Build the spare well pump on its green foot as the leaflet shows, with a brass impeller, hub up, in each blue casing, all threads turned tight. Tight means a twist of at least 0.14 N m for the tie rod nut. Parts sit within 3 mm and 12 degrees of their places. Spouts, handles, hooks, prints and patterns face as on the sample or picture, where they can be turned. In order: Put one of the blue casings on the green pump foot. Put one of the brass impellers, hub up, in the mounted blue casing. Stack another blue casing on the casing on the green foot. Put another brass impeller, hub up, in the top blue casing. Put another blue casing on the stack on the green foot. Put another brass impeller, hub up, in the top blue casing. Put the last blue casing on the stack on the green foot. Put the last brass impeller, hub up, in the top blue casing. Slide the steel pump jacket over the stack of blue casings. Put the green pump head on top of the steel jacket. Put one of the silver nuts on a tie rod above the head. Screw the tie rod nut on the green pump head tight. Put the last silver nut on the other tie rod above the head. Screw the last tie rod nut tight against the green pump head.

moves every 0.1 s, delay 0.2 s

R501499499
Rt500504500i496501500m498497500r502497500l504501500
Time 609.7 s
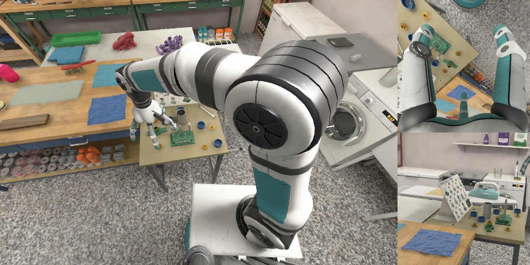C557 R448635341500600500400500504158t500410647i585472647m553573647r447573647l415472647e518531280

Rt500507500i493502500m496494500r504494500l507502500
Rt500510500i491503500m494492500r506492500l509503500
Rt500510500i491503500m494492500r506492500l509503500
Rt500508500i490503500m494492500r506492500l510503500
Rt500506500i490503500m494492500r506492500l510503500
Rt500505500i490504500m494491500r506491500l510504500
Rt500506500i490504500m494491500r506491500l510504500
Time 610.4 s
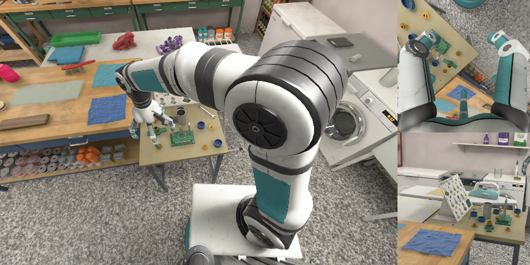C557 R448635341500600500400500504136t500424647i572476647m545561647r455561647l428476647e518531280

R502499499t500507500i490504500m494491500r506491500l510504500
R503498498t500508500i490503500m493491500r507491500l510503500
Rt500508500i489503500m493491500r507491500l511503500
Rt500508500i489503500m493491500r507491500l511503500
Rt500508500i489503500m494491500r506491500l511503500
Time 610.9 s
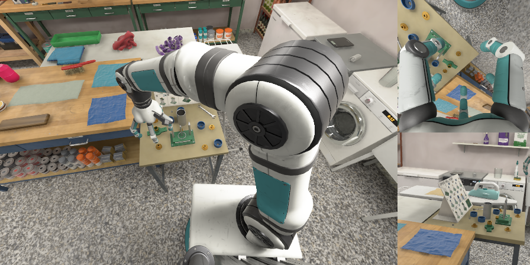C557 R448635341500600500400500504107t500434647i557482647m535548647r465548647l443482647e518531279

Rt500508500i495502500m497496500r503496500l505502500
Rt500509500i496501500m497497500r503497500l504501500
Rt500510500 B502503502
Rt500505499i491503498m494492498r506492498l509503498 B507511506
Rt500514496i478507493m487481493r513481493l522507493 B514522511
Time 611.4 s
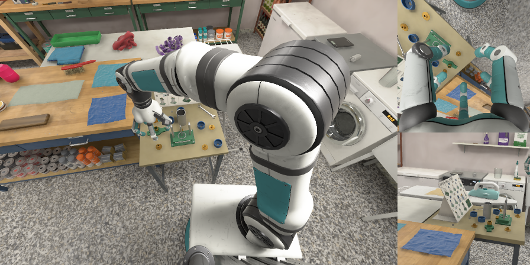C557 R448635341500600500400500504082t500447647i545485647m528538647r472538647l455485647e518531279

Rt500502500i500501500m500500499r500500499l500501500 B521533516
Ri508498502m505507502r495507502l492498502 B527542521
B531549525
B533553527
Rl498499500 B534555528
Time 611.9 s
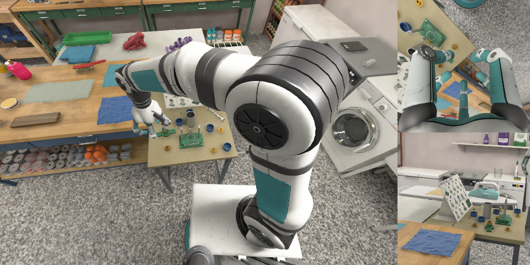C557 R447635341500600500400500504066t500456646i538488646m523532645r477532645l462488646e517531280

B533554528
B531551527
B528545523
B523537519
B517528515
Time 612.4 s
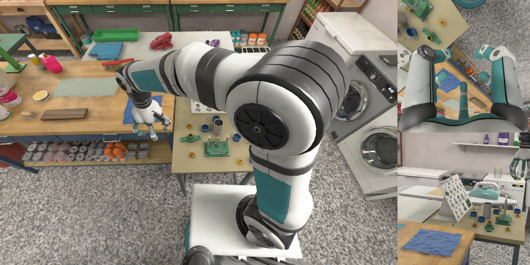C557 R448635341501600500400501504074t500455647i543486647m526537647r474537647l457486647e515531280

B511518510
hold
hold
hold
hold
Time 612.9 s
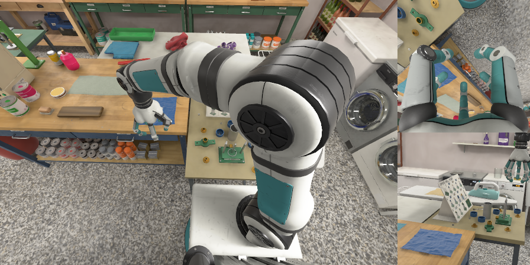C557 R449635341501600500400501504074t500455647i543486647m526537647r474537647l457486647e520531278

hold
hold
hold
hold
R503500499
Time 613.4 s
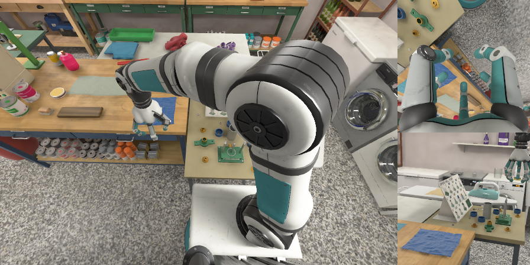C557 R448635341500600500400500504074t500455647i543486647m526537647r474537647l457486647e518531279

R508505503500502500500
R515511509499505500500
R524518515498508500500
R532524520498510500500
R536528522498511500500
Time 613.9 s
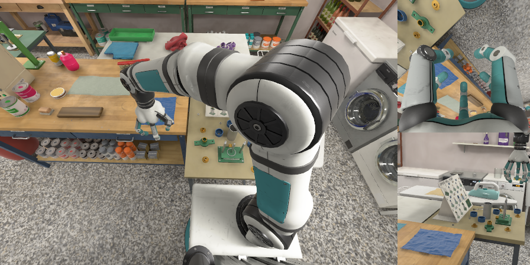C557 R450637342501600499400501506074t500455647i543486647m526537647r474537647l457486647e518531281

R537529523499511499500
R537530523499512499500
R537530522498512499500
R538529522498512499500
R538529523499512499500
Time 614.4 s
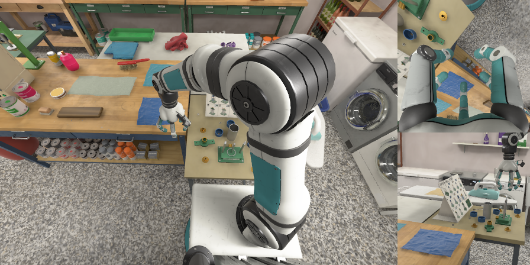C557 R469653355501600495404502528074t500455647i543486647m526537647r474537647l457486647e519534289

R538529523499512499500
R537529522498511499500
R537529523498511498500
R537529523499512498500
R537529522499512498500
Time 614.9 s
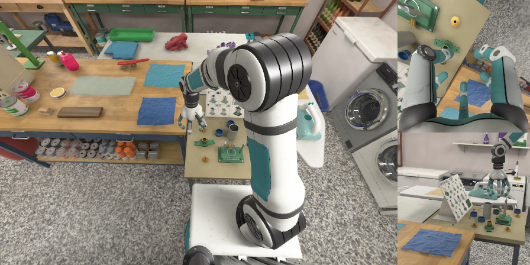C557 R488669367500600491412505548074t500455647i543486647m526537647r474537647l457486647e521540303

R537529522499512499500
R537529523498512498500
R537529523498512498500
R537529522499511498500
R537530522499511498500
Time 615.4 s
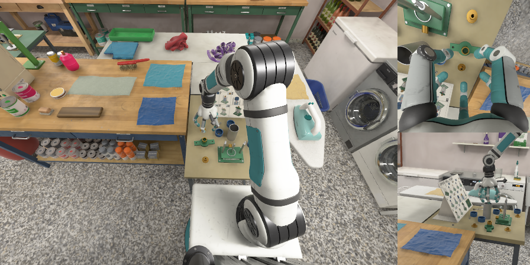C557 R508685380501599486425510566074t500455647i543486647m526537647r474537647l457486647e526551318

R534530520499511498500
R530530518499510498500
R521529512500506499500
R511528506500503499500
R504521501
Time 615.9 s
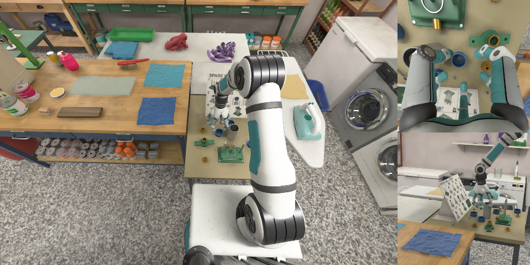C557 R526702391501598483440515579074t500455647i543486647m526537647r474537647l457486647e533566332

R502514499
R501506499
hold
R501499500
hold
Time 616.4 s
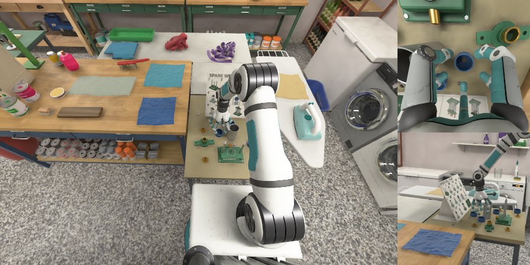C557 R529712393502598482443515581074t500455647i543486647m526537647r474537647l457486647e534574336

hold
hold
R501506499500501500500t500504500i496501500m498497500r502497500l503501500
R501512499500503500500t500505500i495501500m497496500r503496500l505502500
R500518499500504500500t500506500i495501500m497496500r503496500
R500520499501503499500t500505500i495502500m497496500r503496500l505501500
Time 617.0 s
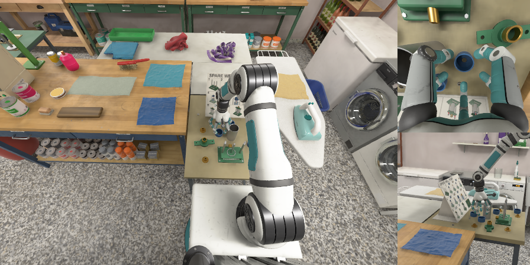C557 R529714393501598482444515581071t500457647i541487647m526535647r474535647l458486647e534575337

R501518499t500505500i495502500m497496500r503496500l505501500
R501514499500501500500t500505500i495502500m497496500r503496500l505501500
R501509499t500505500i495502500m497496500r503496500l505502500
R501506499t500505500i495502500m497496500r503496500l505502500
R501502499t500505500i495502500m497496500r503496500l505502500
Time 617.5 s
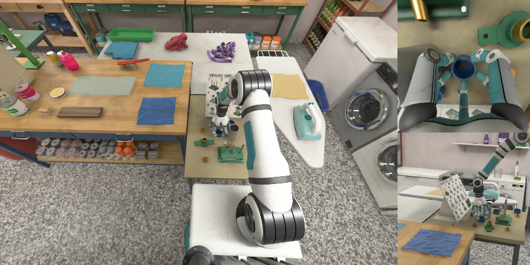C557 R528724393502598482447516583055t500465647i534489647m521529647r479529647l466489647e534582340

Rt500500499i499500500m500499500r500499500l505502500
Rt500503498i496501498m498497498r502496498l503501498
R501501499t500507497i491503496m495493496r505492496l507502496
Rt500510497i487504495m492489495r508489495l511504495
Rt500510497i487504495
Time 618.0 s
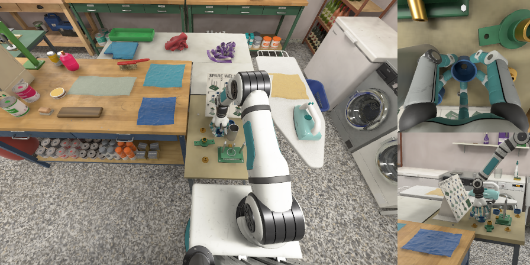C557 R528725393501598483447516583051t500467647i532490647m520527647r480527647l469490647e534583340

R501498499m492490496l511504496
R501489499
R501478499
R501464499
R501454497
R503449493
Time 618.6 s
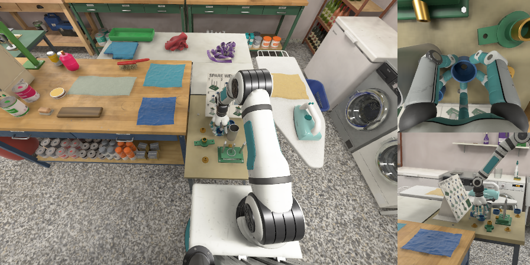C557 R529721393501598483447516583049t500469646i530490646m519526646r480527646l470490646e534580339

R506450486
R512457474500499500500
R516465464501499500500
R518473457
R519477454500499500500
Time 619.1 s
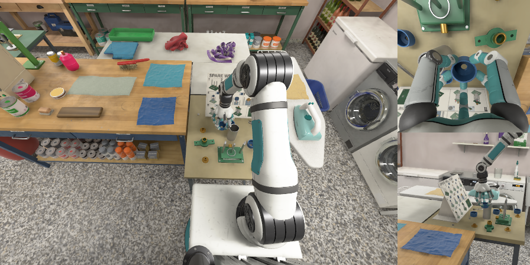C557 R531696387502599483447515583049t500469646i530490646m519526646r480527646l470490646e536560328

R519480455500499500500
R518484457500499500500
R516492462500499500500r509490495
R512499469500499500500
R509504480500499500500
